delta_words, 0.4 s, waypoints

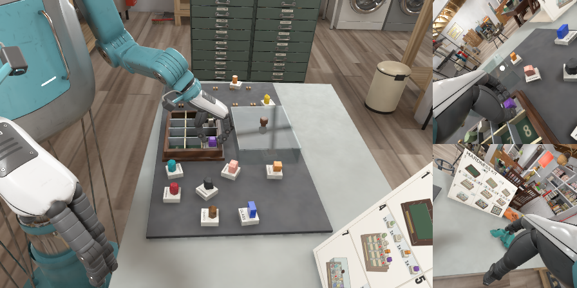R -151 290 207, 0 100 0, 86 0 -52, 96, tips 15 -12 123, 21 106 124, 4 106 125. L 3 525 697, -1 100 0, -100 -1 -7, 29, tips 15 -25 124, 21 -69 125, 4 -69 125. Base. Camera 584, 2 62 79, 100 -2 0

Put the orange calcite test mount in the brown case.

L right 14 up 44 near 7 cw 1 open 1t500500500i500500500m500500500 B500500500
